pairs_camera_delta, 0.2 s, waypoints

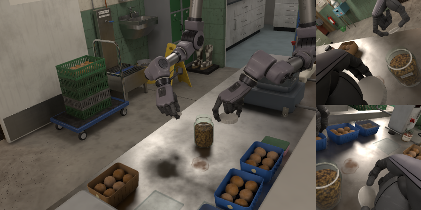R 84 45 1206, 44 82 37, -20 50 -85, 23, tips 15 20 108, 23 72 110, 5 44 65, -12 41 58, -27 39 53. L 262 39 1080, 8 89 44, 99 -14 10, 58, tips 15 -12 124, 24 -84 125, 5 -87 126, -12 -43 56, -28 -40 51. Base. Camera 697, -8 -89 -44

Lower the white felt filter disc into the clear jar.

R: position x=+31 y=-21 z=-24 rotation rx=-0.6 ry=+4.0 rz=-8.0 grip=-15 thumb thumb_x=+1 thumb_y=+5 thumb_z=-1 index index_x=+0 index_y=-5 index_z=-2 middle middle_x=+0 middle_y=+1 middle_z=-1 ring ring_x=+0 ring_y=+0 ring_z=+0 little little_x=+0 little_y=+0 little_z=+0 | L: position x=+0 y=+0 z=+0 grip=-15 thumb thumb_x=+5 thumb_y=-43 thumb_z=-13 index index_x=-2 index_y=+25 index_z=-4 middle middle_x=+0 middle_y=+23 middle_z=-5 ring ring_x=+0 ring_y=+0 ring_z=+0 little little_x=+0 little_y=+0 little_z=+0 | base forward=+0 left=+0 turn_left=+0.0
